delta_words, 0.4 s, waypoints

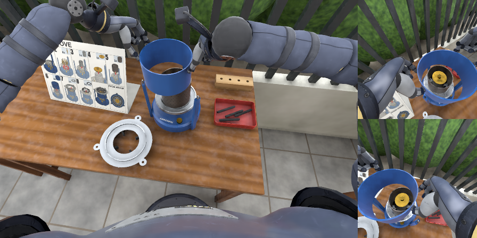R 39 381 422, -39 91 12, 29 0 96, 27, tips 11 18 124, 13 78 125, 6 43 72, -10 40 64, -21 39 58. L -118 382 476, 39 91 -16, -38 0 -93, 29, tips 15 -16 124, 15 -77 125, 7 -44 74, -10 -40 66, -22 -39 60. Base. Head -5 60. Camera 735, 0 87 50, 100 0 0

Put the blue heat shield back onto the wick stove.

R right 24 down 36 away 21 tipaway 0 close 1t504500501i502499500m500500500r500500500l500500500 L right 33 down 37 away 20 tipaway 0 close 15t508493499i501505500m500500500r500501500l500500500 E501499
